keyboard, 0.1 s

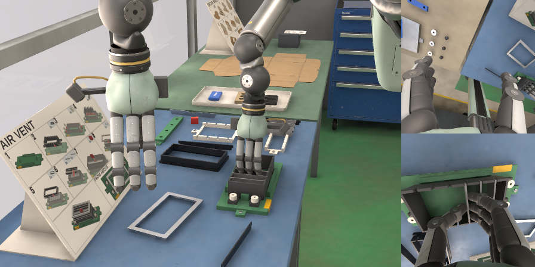R 119 617 1247, -4 99 -14, -27 -15 -95, 2, tips 0 -11 145, 23 8 147, 0 9 147, -23 9 147. L -107 354 756, 0 100 -1, -6 1 100, 126, tips 0 76 145, 23 -74 147, 0 -74 147, -23 -74 147. Base. Camera 679, -1 38 92, 100 2 0

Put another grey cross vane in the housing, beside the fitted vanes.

R> r4 z4 thumb 0 -2 0 index 0 2 0 middle 0 2 0 ring 0 2 0
